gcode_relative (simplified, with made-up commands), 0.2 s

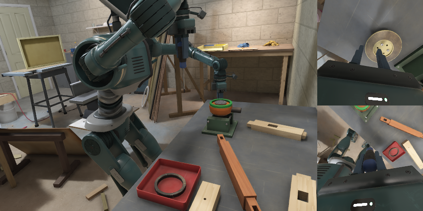R 312 -60 1128, 0 0 -100, 72 -69 0, 28. L 439 307 810, 1 1 -100, 23 -97 -1, 38. Base. Camera 468 -843 1227, -31 89 -34, 95 29 -10

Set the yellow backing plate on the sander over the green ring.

T1 G91 G1 X0.0 Y0.0 Z0.0 A0.0 B0.0 C0.0 S0.2
T2 G91 G1 X0.9 Y-0.5 Z-10.8 A0.1 B0.2 C0.0 S38.4
